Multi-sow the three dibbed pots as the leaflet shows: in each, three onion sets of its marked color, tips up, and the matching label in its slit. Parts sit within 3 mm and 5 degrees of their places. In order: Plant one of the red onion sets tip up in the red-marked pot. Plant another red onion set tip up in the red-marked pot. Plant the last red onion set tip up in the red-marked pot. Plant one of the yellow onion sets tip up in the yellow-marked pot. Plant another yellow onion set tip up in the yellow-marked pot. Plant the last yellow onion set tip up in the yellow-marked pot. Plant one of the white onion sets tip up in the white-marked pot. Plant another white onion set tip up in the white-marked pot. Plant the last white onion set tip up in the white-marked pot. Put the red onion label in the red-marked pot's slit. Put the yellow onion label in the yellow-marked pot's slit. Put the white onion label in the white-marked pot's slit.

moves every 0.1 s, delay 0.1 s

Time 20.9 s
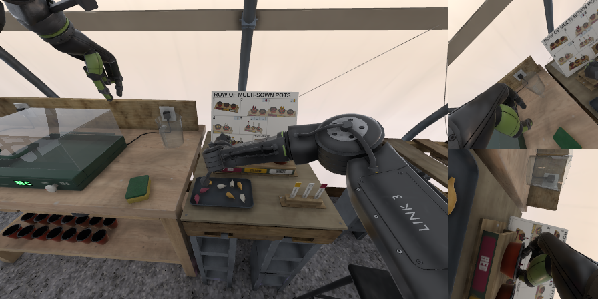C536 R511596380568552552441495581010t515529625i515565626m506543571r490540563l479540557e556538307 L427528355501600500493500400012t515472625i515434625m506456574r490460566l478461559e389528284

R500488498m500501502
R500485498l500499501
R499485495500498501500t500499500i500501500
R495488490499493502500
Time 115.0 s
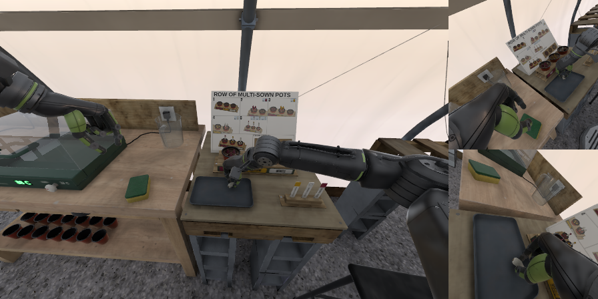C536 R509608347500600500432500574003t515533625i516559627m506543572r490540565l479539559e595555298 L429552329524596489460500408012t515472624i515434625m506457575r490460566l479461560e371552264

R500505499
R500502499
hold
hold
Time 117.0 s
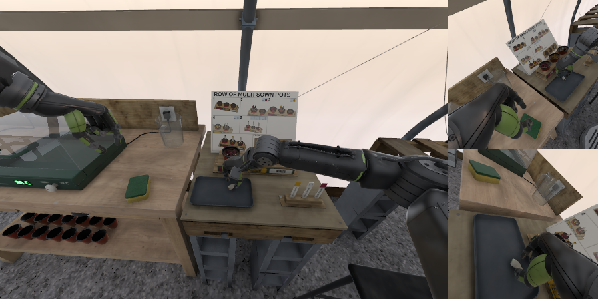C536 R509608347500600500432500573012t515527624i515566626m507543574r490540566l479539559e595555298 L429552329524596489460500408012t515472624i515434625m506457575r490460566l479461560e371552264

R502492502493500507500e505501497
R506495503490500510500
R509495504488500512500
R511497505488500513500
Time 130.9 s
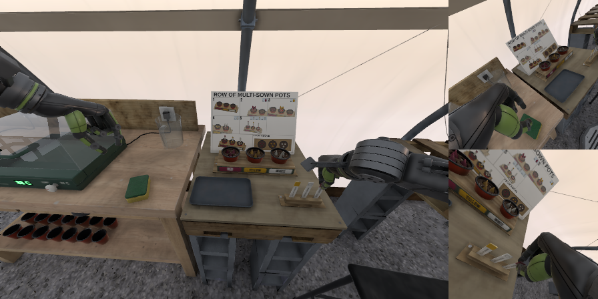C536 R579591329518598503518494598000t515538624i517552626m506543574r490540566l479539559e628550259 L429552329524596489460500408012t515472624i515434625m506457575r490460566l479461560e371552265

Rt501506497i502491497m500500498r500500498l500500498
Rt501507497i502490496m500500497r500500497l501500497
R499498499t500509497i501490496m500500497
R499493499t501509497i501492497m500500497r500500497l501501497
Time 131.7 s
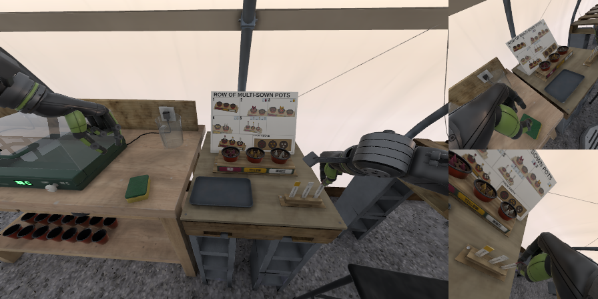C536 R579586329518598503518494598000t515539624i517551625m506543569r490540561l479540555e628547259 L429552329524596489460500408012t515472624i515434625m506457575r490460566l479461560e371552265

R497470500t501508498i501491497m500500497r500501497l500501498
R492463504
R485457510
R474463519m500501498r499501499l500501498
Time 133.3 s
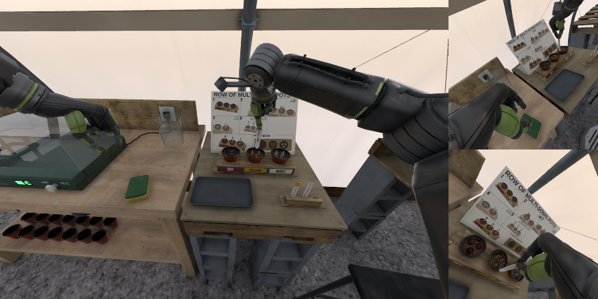C536 R530559369518598502518495598000t515539624i517550625m506545563r490542556l478542551e578528299 L429552329524596489460500408012t515472624i515434625m506457575r490460566l479461560e371552264

R472504521
R475506519
R478507517
R482509515
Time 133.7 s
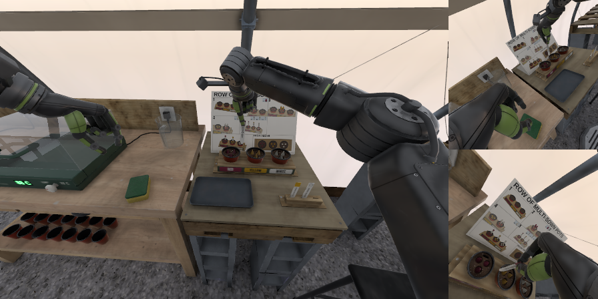C536 R518561379518598502518495598000t515539624i517550625m506545563r490543556l478542551e562530304 L429552329524596489460500408012t515472624i515434625m506457575r490460566l479461560e371552264

R485511512
R488512509
R490512507
R494512504
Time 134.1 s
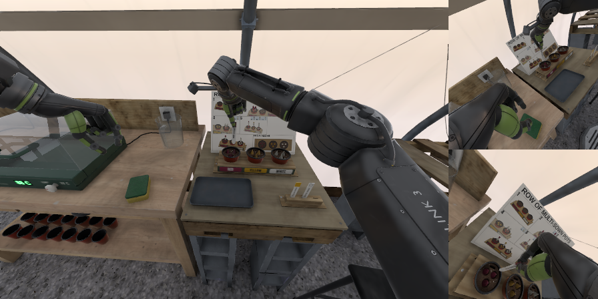C536 R511566385518598502518495598000t515539624i517550625m506545563r490543556l478542551e551533305 L429552329524596489460500408012t515472624i515434625m506457575r490460566l479461560e371552264

R498512501e496504501
R501510499
R501506499
R501504499
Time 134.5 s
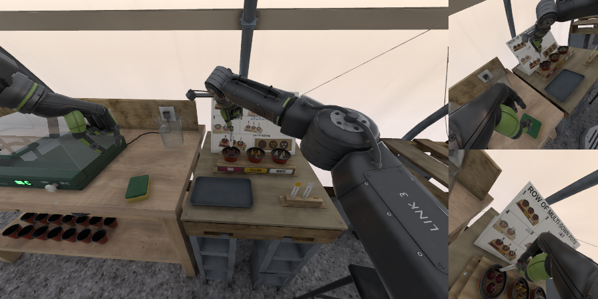C536 R509571386518598502518494598000t515539624i517550625m506545563r490543556l478542551e549535305 L429552329524596489460500408012t515472624i515434625m506457575r490460566l479461560e371552264

hold
hold
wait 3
R501499498
R502499498
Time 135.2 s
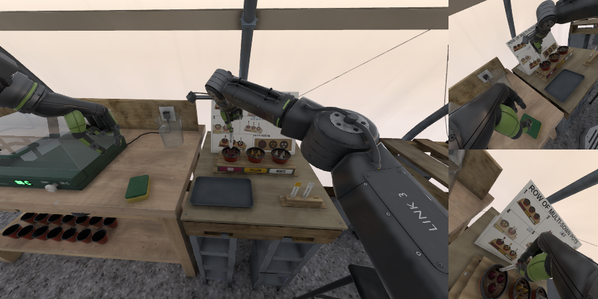C536 R509572387518598503518494598000t515539624i517550625m506545563r490543556l478542551e550535306 L429552329524596489460500408012t515472624i515434625m506457575r490460566l479461560e371552264

R503499498t503510497
R502499498
hold
hold
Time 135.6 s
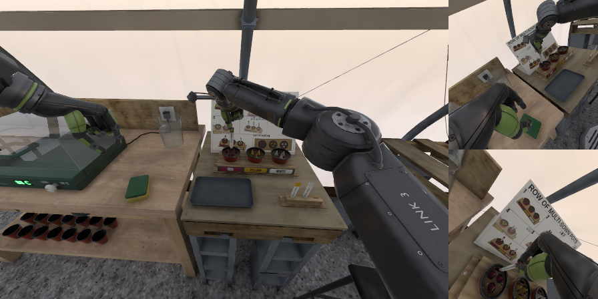C536 R510572386518598503518494598000t516539624i517550625m506545563r490543556l478542551e550535306 L429552329524596489460500408012t515472624i515434625m506457575r490460566l479461560e371552264

R502501499
R503502499501500501500
R503503499
R502504499
R501504499
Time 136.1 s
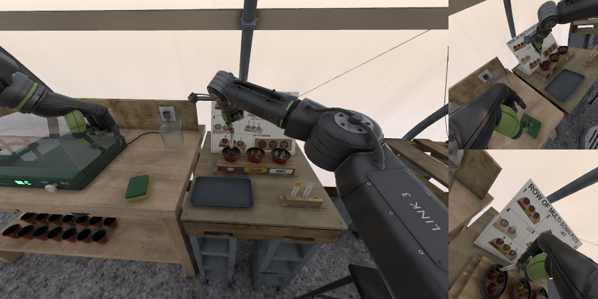C536 R510573386517598503518494598000t516539624i517550625m506545563r490543556l478542551e552536306 L429552329524596489460500408012t515472624i515434625m506457575r490460566l479461560e371552264

R501504499
R501504499
R501504498
hold
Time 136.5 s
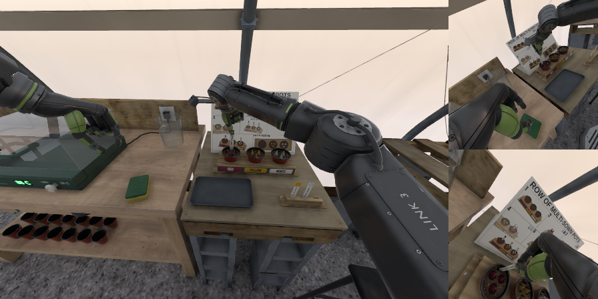C536 R510576387517598503518494598000t516539624i517550625m506545563r490543556l478542551e552537306 L429552329524596489460500408012t515472624i515434625m506457575r490460566l479461560e371552264

hold
hold
R501504499
R501508499501500500500
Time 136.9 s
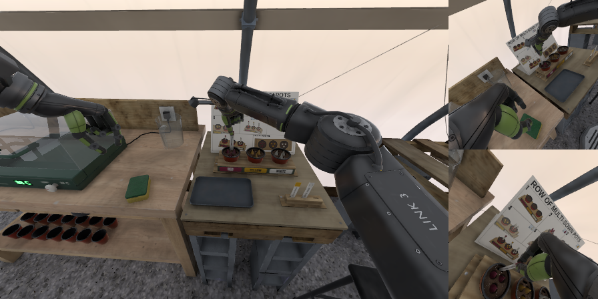C536 R510576387517598503518494598000t516539624i517550625m506545563r490543556l478542551e552537306 L429552329524596489460500408012t515472624i515434625m506457575r490460566l479461560e371552264

R501509499
R501507499
R501505499
R501504499
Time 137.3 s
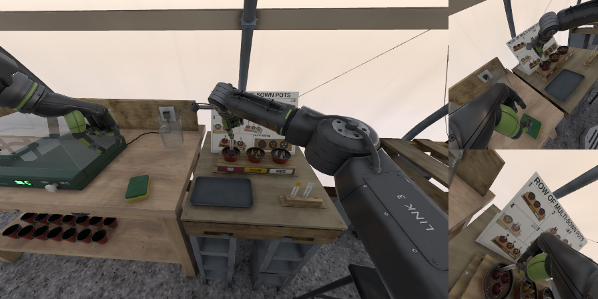C536 R510580387517598504518493598000t516539624i517550625m506545563r490543556l478542551e553539307 L429552329524596489460500408012t515472624i515434625m506457575r490460566l479461560e371552264

hold
hold
hold
Rt501505498i500497499
Rt500501500i500501500
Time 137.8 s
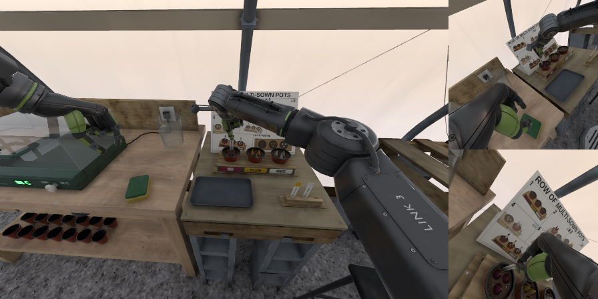C536 R510581387517598504518493598000t516539624i517550625m506545563r490543556l478542551e553540307 L429552329524596489460500408012t515472624i515434625m506457575r490460566l479461560e371552264

Rt500498500i500502501
Rt500496500i499504501
Rt500490500i498514501m500499503r500499502l500499501
Rt500488499i497521500m500499507r500496503l500498505
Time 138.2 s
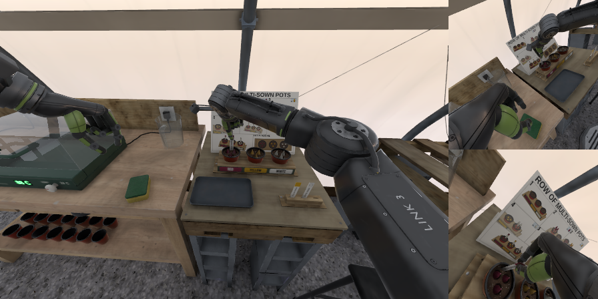C536 R510581387517598504518493598000t515535625i517551626m506545563r490543556l478542551e553540307 L429552329524596489460500408012t515472624i515434625m506457575r490460566l479461560e371552264

Rt500494500i499511499m500498507r500498506l500499504
Rt500501500m500500504r500499504l501498504
Ri500497500m500501503r500500503l501499504
Rm500500502r500501504l501499504
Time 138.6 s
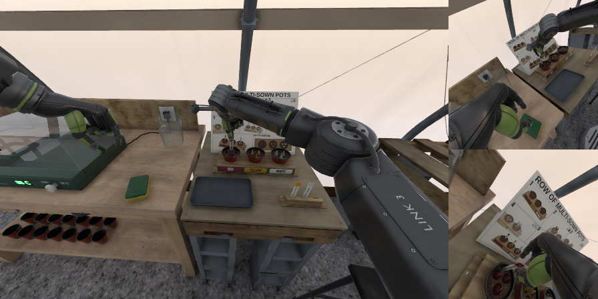C536 R510581387517598504518493598012t515527624i515566625m506543570r490540561l478540555e553540307 L429552329524596489460500408012t515472624i515434625m506457575r490460566l479461560e371552264

R501496498m500500502
R501492498m500500502r500500503
R501486498m500500502l500500501
R501482499r500499501
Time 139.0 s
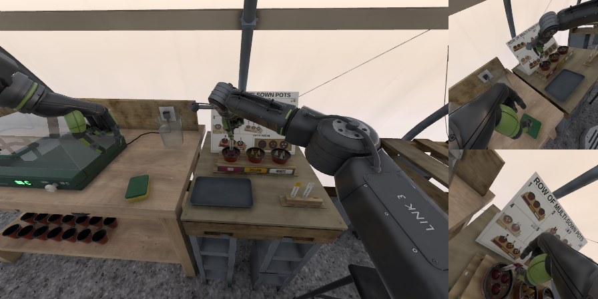C536 R510579387517598504518493598009t515530625i515564626m507544572r490541565l479539559e553539307 L429552329524596489460500408012t515472624i515434625m506457575r490460566l479461560e371552264

R504482495m500500502r500500501
R511487487
R520492477
R530495467e547491494
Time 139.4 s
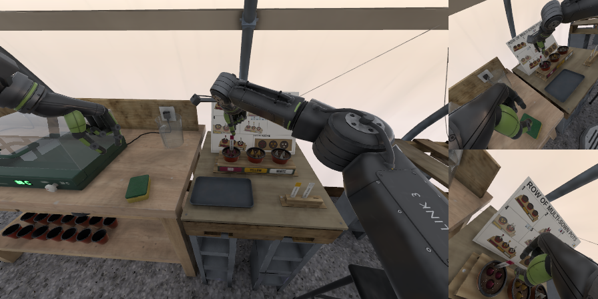C536 R513573383517598504518493598009t515530625i515564626m507544574r490540566l479539559e556536306 L430552329525596489460500408012t515472624i515434625m506457575r490460566l479461560e372552264

R535496461e552491490
R536498459e550495487
R536500460e547499485
R535502460498500500500e544501483
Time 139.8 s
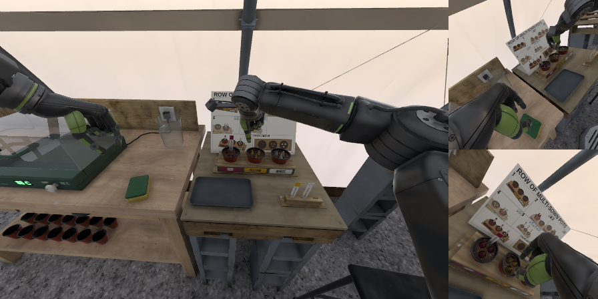C536 R527572367517598505518492598009t515530625i515564626m507544575r490540566l479539559e577533302 L429552329524596489460500408012t515472624i515434625m506457575r490460566l479461560e371552264

R535502460e542501481
R535503460e541502478
R535505460
R535507460
